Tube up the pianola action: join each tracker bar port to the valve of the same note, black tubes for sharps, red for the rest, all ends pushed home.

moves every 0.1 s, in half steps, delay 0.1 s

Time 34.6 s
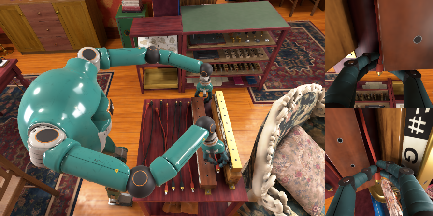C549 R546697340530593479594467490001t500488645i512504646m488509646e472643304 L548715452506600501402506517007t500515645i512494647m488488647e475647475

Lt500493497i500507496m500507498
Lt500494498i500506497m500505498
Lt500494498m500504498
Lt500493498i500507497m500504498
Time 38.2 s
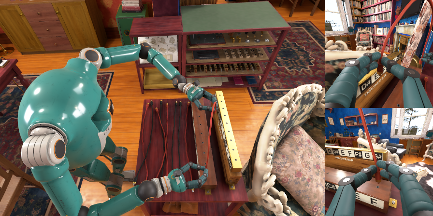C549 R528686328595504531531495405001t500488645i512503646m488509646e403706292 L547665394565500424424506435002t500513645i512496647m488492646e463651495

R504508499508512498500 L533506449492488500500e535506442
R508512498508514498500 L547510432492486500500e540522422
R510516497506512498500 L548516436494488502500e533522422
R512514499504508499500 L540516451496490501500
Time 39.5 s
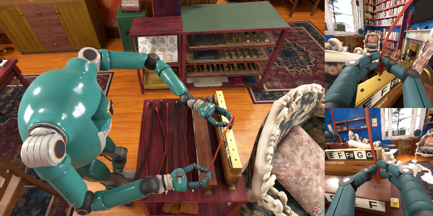C549 R531691328598501519519501402001t500488645i512503646m488509646e402712307 L561670376575496434434500425002t500513645i512496647m488492646e474655472

R501516510499500502500 L502516499
R502514508 L503514497
R506510505 L505510494
R505506503 L503508497
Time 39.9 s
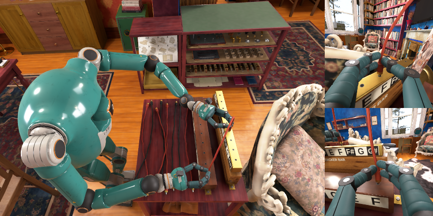C549 R531694330598502519519501402001t500488645i512503646m488509646e402712309 L561673376575496434434498425002t500513645i512496647m488492646e473658472

R502506501 L502508499
hold
hold
hold
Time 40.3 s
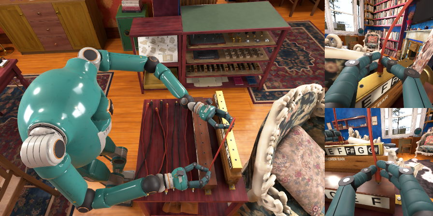C549 R532694330598502519519501402001t500488645i512503646m488509646e402712310 L562674376575495434434498425002t500513645i512496647m488492646e473659471

R500506500 L500508500
R500510500 L500510500
R500512500 L500514500
R500514500501500502500 L500518500
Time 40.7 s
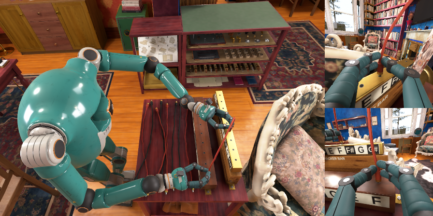C549 R532695330598501519519501402001t500488645i512503646m488509646e402712310 L562674376575495434434498425002t500513645i512496647m488492646e473659471

R502514499 L500516500
L500514500501500502500
R502512499
hold
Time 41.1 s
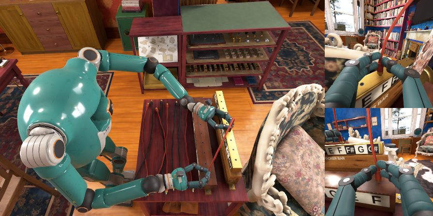C549 R532696330598501519519502402001t500488645i512503646m488509646e402712310 L562674376575494434434498425002t500513645i512496647m488492646e473660470

hold
R500518500 L499512496
R500526500 L497512497
R503532497 L497518497
R505530494 L499526498
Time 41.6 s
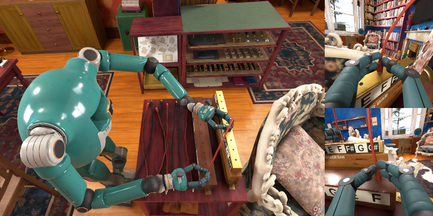C549 R531697330598501519519501402001t500488645i512503646m488510646e402712310 L562675376575494434434498425002t500513645i512496647m488491646e473660470

R502530493 L504532499m500516493
R500530494 L506536500
L505530503
R503530495 L503530503
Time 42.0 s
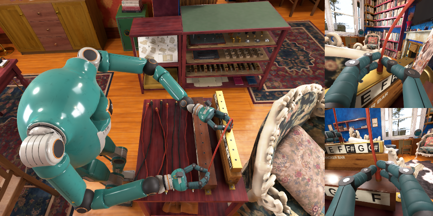C549 R531697330598499519519501402001t500488645i512503646m488509646e402712309 L561676376575493434434498425002t500513645i512496647m488491646e472663470

hold
L506530500
hold
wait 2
R503518495 L504518501
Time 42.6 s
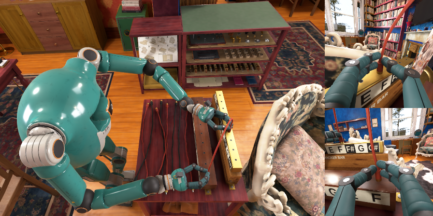C549 R531697330598499519519501402001t500488645i512503646m488509646e402712309 L561676376575493434434498425002t500513645i512496647m488491646e472663469

R503508495 L504506501
R503500495 L504500501
R503494495 L504494501
R503498495 L504498501
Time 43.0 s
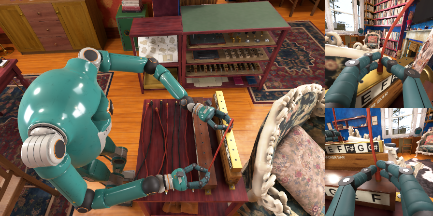C549 R532697330598502519519502402001t500488645i512503645m488509646e402713309 L561676376575495434434498425002t500513645i512496647m488492646e472661471

R501504496 L504504499
R501506498
hold
L502506499
